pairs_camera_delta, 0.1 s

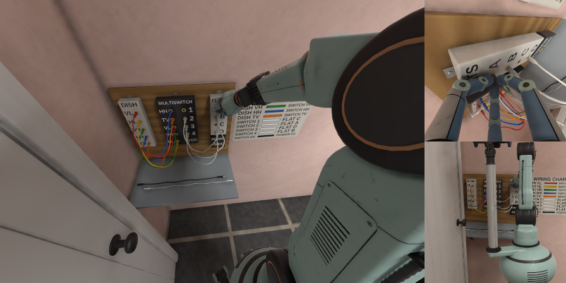R 27 -146 640, -48 4 88, -18 97 -14, 8, tips 0 -12 146, 11 5 146, -11 5 146. Base. Head -25 43. Camera 1544, 0 -73 -69

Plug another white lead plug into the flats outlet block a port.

position x=+0 y=+0 z=+0 grip=+4 thumb thumb_x=+0 thumb_y=-1 thumb_z=+0 index index_x=+2 index_y=+3 index_z=+1 middle middle_x=-1 middle_y=+4 middle_z=+1
